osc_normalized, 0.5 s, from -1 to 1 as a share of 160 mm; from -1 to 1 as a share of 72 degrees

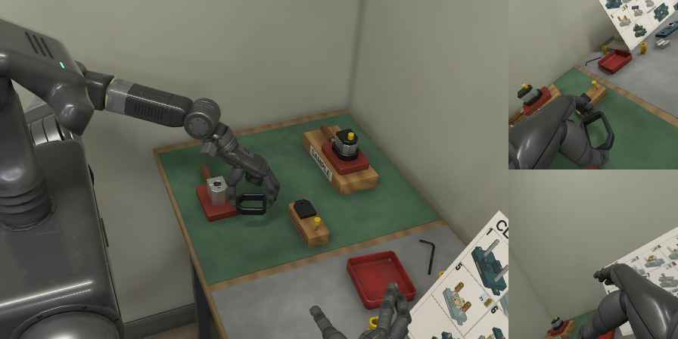R 395 -123 279, 33 93 -13, 89 -27 36, 96, tips 15 -12 123, 21 106 124, 4 106 125, -13 107 122, -28 104 102. L 393 330 82, -7 -20 -98, -94 33 0, 63, tips 15 -7 125, 24 -85 125, 7 -85 125, -10 -42 56, -22 -42 51. Base. Camera 86 -552 955, 26 72 -64, 94 -33 0

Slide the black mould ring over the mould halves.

[-0.002, -0.001, 0.001, 0.000, 0.000, 0.000, -1.00, 0.000, 0.000, 0.000, 0.000, 0.000, 0.000, 0.000, 0.000, 0.000, 0.000, 0.000, 0.000, 0.000, 0.000, 0.000, -0.101, 0.183, 0.073, -0.007, -0.006, 0.448, -0.01, 0.000, 0.000, 0.000, 0.000, 0.000, 0.000, 0.000, 0.000, 0.000, 0.000, 0.000, 0.000, 0.000, 0.000, 0.000, 0.000, 0.000, 0.000]
